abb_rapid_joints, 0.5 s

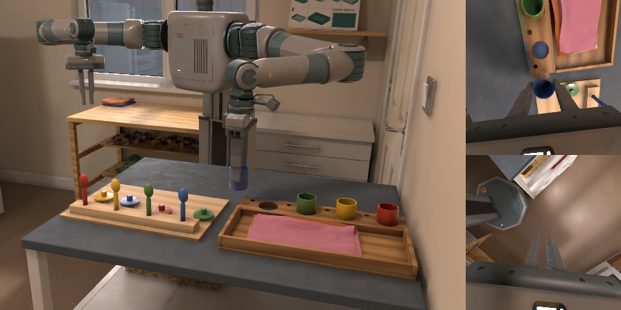R joints 89 59 -83 139 94 -94 19, 416 -264 189, 1 0 -100, 87 -49 0, 16. L joints 77 72 -82 104 85 -87 142, 536 482 108, 0 -1 -100, 94 33 -1, 50. Torso joints 766. Base. Camera 1456 1062 505, -80 -52 -30, -55 83 3
T_ROB_R: MoveAbsJ [88.7,58.9,-82.7,138.6,93.7,-94.3,18.9], vmax, fine, tool0;
T_ROB_R: g_MoveTo 16.4;
T_ROB_L: MoveAbsJ [77.0,71.8,-81.7,104.5,85.4,-86.8,141.7], vmax, fine, tool0;
T_ROB_L: g_MoveTo 49.5;
Set_torso [765.8];
Set_base [0.0,0.0,0.0];

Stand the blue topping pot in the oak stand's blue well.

T_ROB_R: MoveAbsJ [88.7,58.9,-82.8,138.5,93.7,-94.3,18.8], vmax, fine, tool0;
T_ROB_L: MoveAbsJ [73.3,78.1,-81.6,99.7,85.4,-82.8,131.0], vmax, fine, tool0;
T_ROB_L: g_MoveTo 46.1;
Set_base [0.0,-0.1,0.0];
